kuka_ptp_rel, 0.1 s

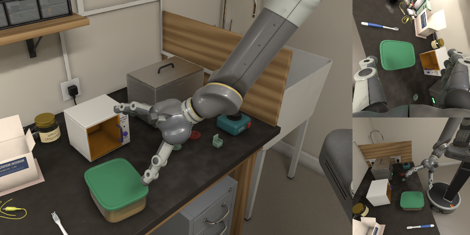R joints -86 29 -8 125 0 -27 60, 192 630 222, 15 75 -64, 77 32 55, 152, tips 0 -100 172, 30 98 174, 0 98 174, -30 98 174. Torso joints 828. Camera -493 524 753, 84 0 -55, 2 -100 2

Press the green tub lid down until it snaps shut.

END
